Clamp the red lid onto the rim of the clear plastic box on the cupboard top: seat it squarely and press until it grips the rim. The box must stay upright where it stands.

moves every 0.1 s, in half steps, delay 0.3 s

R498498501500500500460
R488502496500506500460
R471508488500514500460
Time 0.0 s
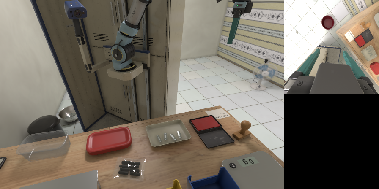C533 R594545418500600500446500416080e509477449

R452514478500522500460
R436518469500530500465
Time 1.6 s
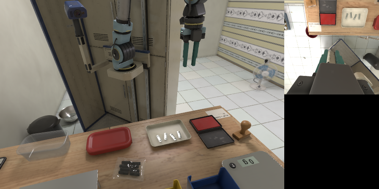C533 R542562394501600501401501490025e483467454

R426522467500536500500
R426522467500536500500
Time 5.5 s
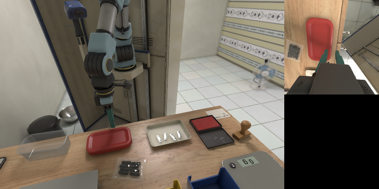C533 R463604357500600500479500598025e479479421

R499508496
R497508497
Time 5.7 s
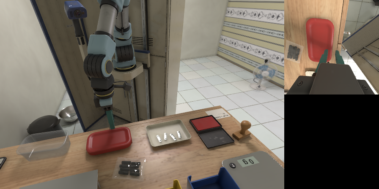C533 R462605356500600500479500598025e479479420

R497508497
R497508499
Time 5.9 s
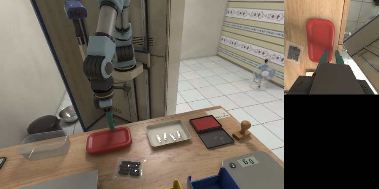C533 R462606355500600500479500598025e479480419

R498508501
R500508500
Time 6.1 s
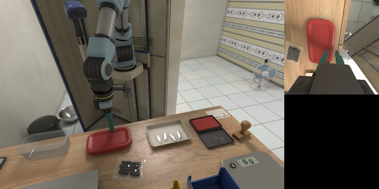C533 R462607355500600500479500598025e478481418

R500508500
R500508500
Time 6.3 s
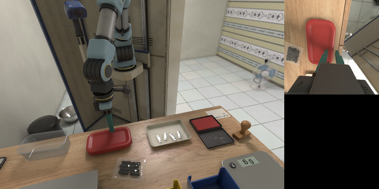C533 R462608355500600500479500598025e478481417

R501506502
R501504502
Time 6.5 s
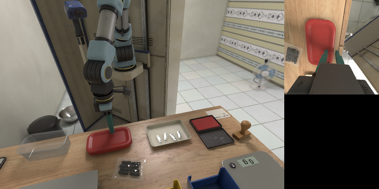C533 R462609355500600500479500598025e479482416

R500504500
R498504501
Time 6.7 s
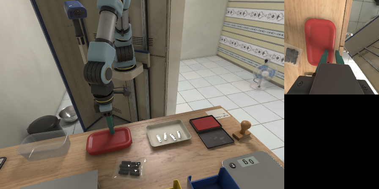C533 R462610355500600500479500598025e479482416

R498504501
R500498500
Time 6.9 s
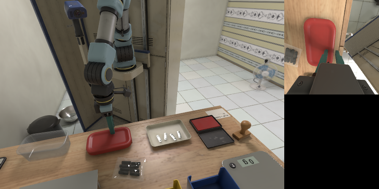C533 R462610355500600500479500598025e479482416

hold
hold
